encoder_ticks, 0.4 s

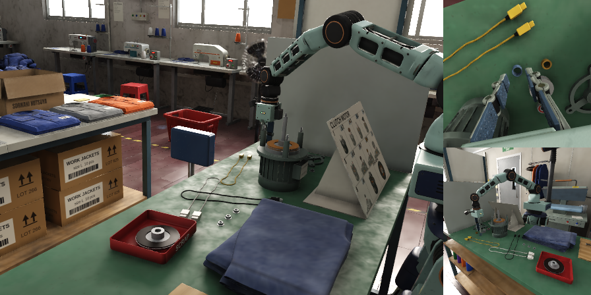R joints 15 65 -14 62 16 55 -30, 626 -240 65, 0 0 -100, -1 -100 0, 36. Torso joints 439. Base. Camera 64 1067 520, 48 -82 -31, -86 -51 5
2216,2785,1887,2752,2227,2676,1711,36,439,0,0,2048

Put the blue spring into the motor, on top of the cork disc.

2221,2819,1893,2739,2229,2653,1710,36,439,0,0,2048
